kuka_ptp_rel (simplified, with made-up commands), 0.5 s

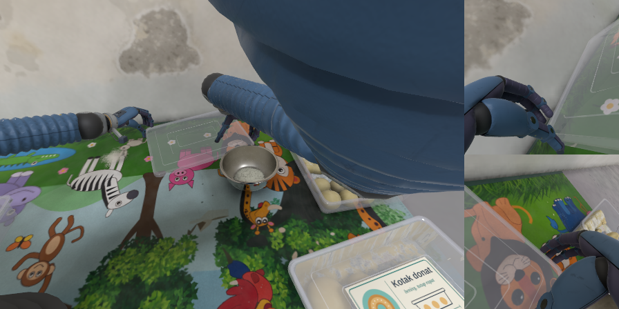R joints 58 32 -42 70 14 -77 104, 842 -411 64, 5 19 -98, 27 -95 -17, 116, tips 15 -27 139, 23 112 142, 6 112 142, -11 112 138. L joints 70 9 -66 48 -36 -6 81, 956 -69 64, 41 -25 -88, -74 47 -48, 33, tips 13 -17 144, 23 -66 142, 6 -65 142, -10 -66 137. Torso joints 12. Camera 186 -344 572, 74 -6 -67, -12 -99 -5

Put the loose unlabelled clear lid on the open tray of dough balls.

R: GRIP(109.2)
R: SET_index({index_x 0.2, index_y -1.1, index_z 1.1})
L: GRIP(31.0)
L: SET_thumb({thumb_x 1.1, thumb_y 0.0, thumb_z 0.0})
